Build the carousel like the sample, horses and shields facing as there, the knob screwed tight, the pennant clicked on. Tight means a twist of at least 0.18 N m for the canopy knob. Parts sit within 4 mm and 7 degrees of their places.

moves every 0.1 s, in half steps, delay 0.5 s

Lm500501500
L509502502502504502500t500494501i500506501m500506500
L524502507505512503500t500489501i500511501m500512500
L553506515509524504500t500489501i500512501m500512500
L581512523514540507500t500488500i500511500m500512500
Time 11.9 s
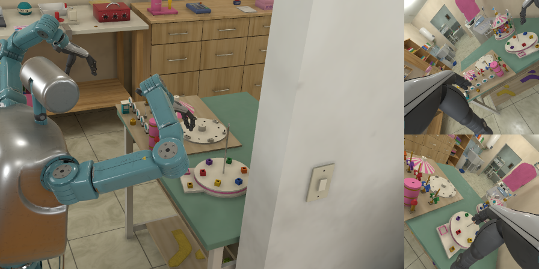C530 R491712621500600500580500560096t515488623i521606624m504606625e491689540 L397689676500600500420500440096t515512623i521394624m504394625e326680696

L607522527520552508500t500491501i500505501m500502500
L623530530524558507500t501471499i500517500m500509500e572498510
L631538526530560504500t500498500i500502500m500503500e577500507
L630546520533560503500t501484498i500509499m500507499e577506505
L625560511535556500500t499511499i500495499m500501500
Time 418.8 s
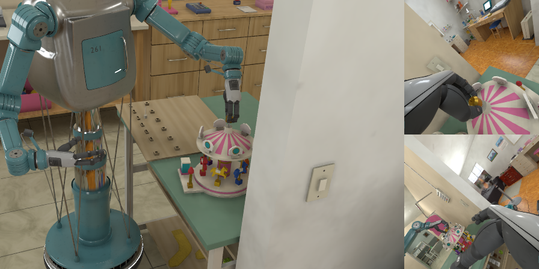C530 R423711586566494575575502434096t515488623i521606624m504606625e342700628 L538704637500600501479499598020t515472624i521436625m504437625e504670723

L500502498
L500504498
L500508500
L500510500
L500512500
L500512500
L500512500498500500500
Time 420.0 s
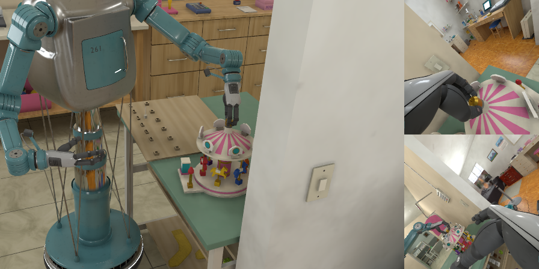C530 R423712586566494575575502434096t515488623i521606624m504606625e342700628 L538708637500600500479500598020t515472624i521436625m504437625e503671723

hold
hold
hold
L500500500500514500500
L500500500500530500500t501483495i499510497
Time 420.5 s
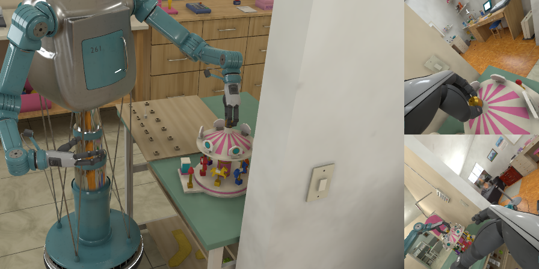C530 R423711586566494575575502434096t515488623i521606624m504606625e342700628 L538708637500600500479500598020t515472624i521436625m504437625e503671723

L500500500502552500500
L498500500502568500500
L498500500500560500500
L500500500500544500500
L500500500500542498500
L500500500500546498500
L500500500500532500500
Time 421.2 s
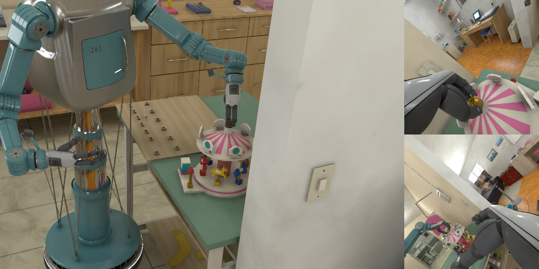C530 R423711586566494575575502434096t515488623i521606624m504606625e342700628 L538708637500600501506499600020t516472624i521436625m504437625e505667718

L500500500500514500500
hold
hold
hold
L500500498500496500500t500491498i500506498m500503499
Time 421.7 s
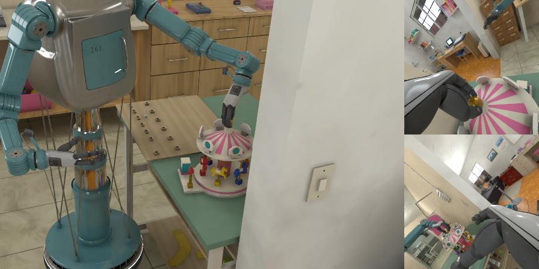C530 R423711586566494575575502434096t515488623i521606624m504606625e342700628 L538708637500600500544500590020t516472624i521436625m504437625e505660710

L500500498500488500500t500499500i500500501m500500501
L500500498500478500500t500501500i500499500m500499500
L500502500500464500500t500501500i500498500m500498500
L500502498500444500500t500501499i500498499m500497499
L500502498500426500500t501502500i500497500m500497500
L500500498500412500500t501502500i500497500m500497500
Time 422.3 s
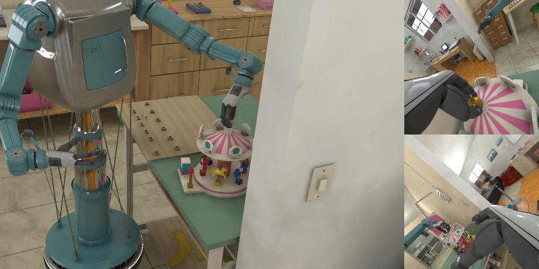C530 R423711586566494575575502434096t515488623i521606624m504606625e342700628 L538708637500600500548500588020t516472624i521436625m504437625e505658707

L500500498500404500500t501502500
L500500498498402500500t500501500m500497500
L502498498498402500500t499500500i500499500
L502498498498400500500
L502500498500400500500
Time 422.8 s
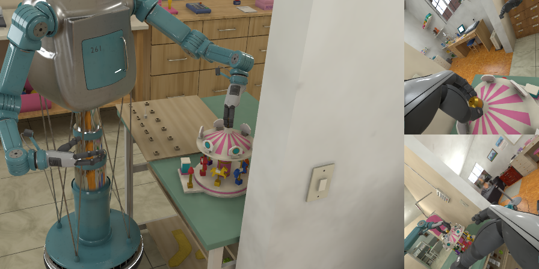C530 R423711586566494575575502434096t515488623i521606624m504606625e342700628 L538708636501600501511499599027t515475624i521434625m504434625e505667718

L502500500500400500500t500499500
L502502502500400500500
L502500502502400500500
L502500500502400500500
L502500500502400500500
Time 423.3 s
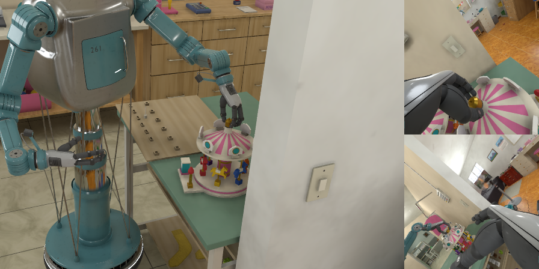C530 R423711586566494575575502434096t515488623i521606624m504606625e342700628 L539708636500600500425500566031t515477624i521431625m504431625e499676719

L498502500502402500500e480434412
L498500500502418502500e492422426
L501498504502436500500e493424440
L500498502500464500500
L500498502
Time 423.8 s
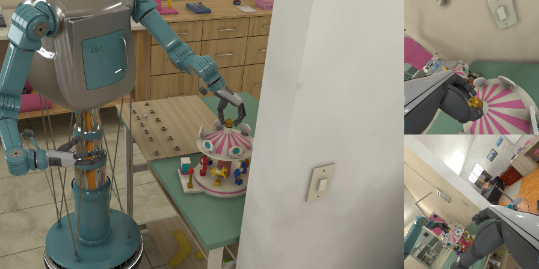C530 R423711586566494575575502434096t515488623i521606624m504606625e342700628 L539708636499600499400499493030t515476624i521431625m504431625e492675703

hold
L500500502500500500500
L500500500
hold
hold
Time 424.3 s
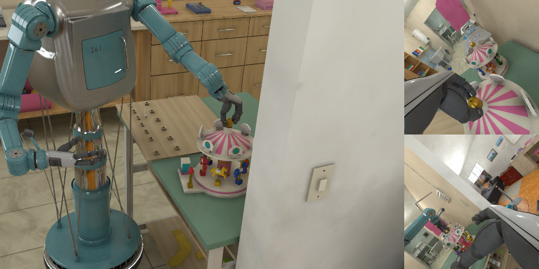C530 R423712586566494575575502434096t515488623i521606624m504606625e342700628 L539708636500600500425500434030t515476624i521431625m504431625e488659686

hold
Lt500497500i500502500m500502500
Lt500495500i500504500m500505500
Lt500495500i500504500
Lt499500500i500505500m500505500
Lt500501500i500505500m500505500
Lt500495499i500502500m500501500
Lt501484496i499506498m501502499
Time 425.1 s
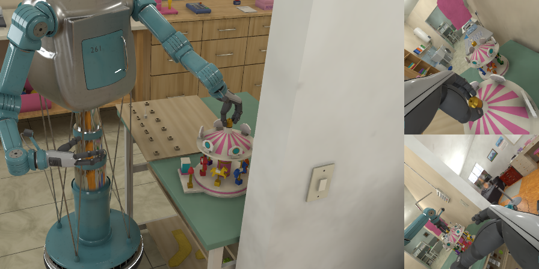C530 R423711586566494575575502434096t515488623i521606624m504606625e342700628 L539708636500600500425500434028t515475624i521432625m504431625e488659686

Lt502475492i499511495m501504497
L500500500500502500500t502475492i499513495m501507497
L500500502500512500500t501480493i499512496
L500500502500528500500t501483495i499510497m500507498e525522537
L500500500500552500500
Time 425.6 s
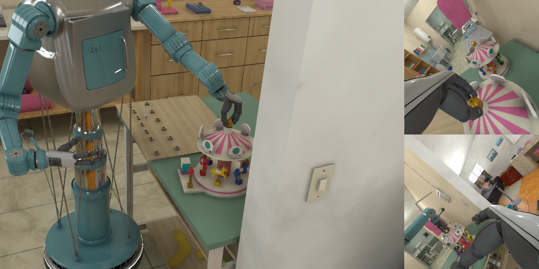C530 R423711586566494575575502434096t515488623i521606624m504606625e342700628 L539708637500600500425500434023t515474625i522436626m504437626e488659686

L500500500500574500500t500481494i499512497
L500500500500590500500t501478493i499513496m500508497
L500500500500598500500t501477492i499514496
L500500500500602500500
L500500502500604500500
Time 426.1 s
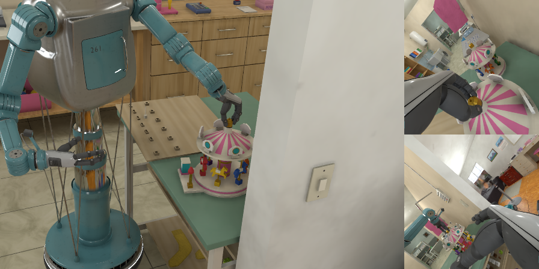C530 R423712586566494575575502434096t515488623i521606624m504606625e342700628 L539708636500600500419500442020t516471624i521436625m504436625e490661689

L500500502500604500500
L500500500500604500500
L500502500500604500500
L502502500498602500500
L502500502498602502500t499477492
